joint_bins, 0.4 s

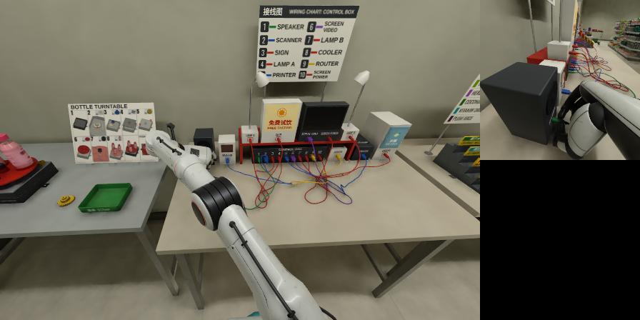R joints -36 59 42 -80 104 114, 797 292 35, 52 -3 -85, -6 -100 0, 0, tips 21 53 154, 26 80 158, 9 64 89, -14 61 80, -31 60 73. Torso joints 341. Base. Head -3 37. Camera 29 153 622, 80 -4 -60, -5 -100 0

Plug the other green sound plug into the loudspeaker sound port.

128 128 129 128 128 128 18 129 122 128 127 136 127 128 127 134 128 126 131 128 126 131 128 128 128 128 128 128
